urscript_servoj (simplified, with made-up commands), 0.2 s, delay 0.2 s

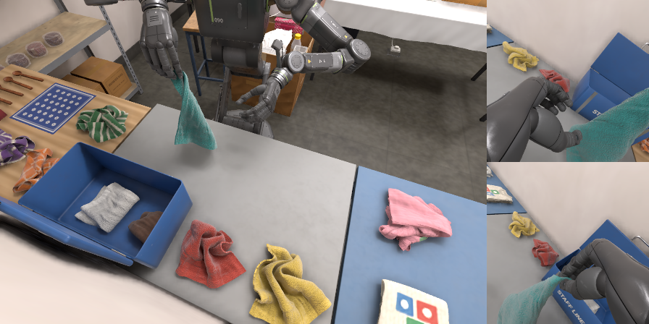R joints 110 24 -80 91 71 -71 53, 565 4 1152, 17 16 -97, 92 32 21, 0, tips 13 41 125, 21 52 126, 4 52 126, -13 48 121, -28 49 110. L joints 35 61 -38 129 25 -41 122, 502 159 1004, 42 -83 -37, -90 -45 0, 41, tips 15 -19 125, 21 -75 125, 4 -74 125, -13 -75 122, -27 -77 109. Torso joints 261. Base. Camera 1020 290 1514, -53 -13 -84, -23 97 0
right: servoj([1.9195, 0.4259, -1.3880, 1.5842, 1.2360, -1.2331, 0.9302])
right: rq_move(255)
right: set_thumb([0.013, 0.041, 0.125])
right: set_index([0.021, 0.052, 0.126])
right: set_middle([0.004, 0.052, 0.126])
right: set_ring([-0.013, 0.048, 0.121])
right: set_little([-0.028, 0.049, 0.110])
left: servoj([0.6108, 1.0649, -0.6577, 2.2487, 0.4290, -0.7174, 2.1239])
left: rq_move(146)
left: set_thumb([0.015, -0.019, 0.125])
left: set_index([0.021, -0.075, 0.125])
left: set_middle([0.004, -0.074, 0.125])
left: set_ring([-0.013, -0.075, 0.122])
left: set_little([-0.027, -0.077, 0.109])
set_torso([0.261])
set_base([0.000, 0.000, 0.0000])

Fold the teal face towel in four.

right: servoj([1.8392, 0.4742, -1.2954, 1.5234, 1.4515, -1.1266, 0.4985])
right: set_thumb([0.017, 0.060, 0.118])
right: set_index([0.020, 0.038, 0.120])
right: set_middle([0.005, 0.046, 0.123])
right: set_ring([-0.013, 0.047, 0.121])
left: servoj([0.8025, 1.1577, -0.8335, 2.0970, 0.8322, -0.4728, 1.7867])
left: set_thumb([0.015, -0.018, 0.125])
left: set_middle([0.004, -0.075, 0.125])
left: set_little([-0.028, -0.076, 0.109])
